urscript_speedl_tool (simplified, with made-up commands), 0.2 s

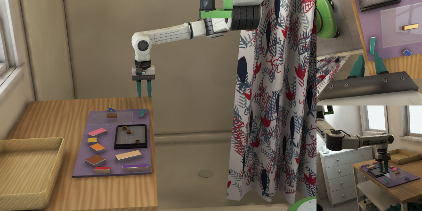R -83 684 1758, 1 100 -1, -100 1 -3, 31. Base. Camera 792, -1 39 92, 100 4 0

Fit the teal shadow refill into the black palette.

speedl(in_tool([0.025, 0.045, 0.144, 0.00, 0.01, 0.73]), a=5)
rq_move(171)
set_base([0.000, 0.000, 0.00])
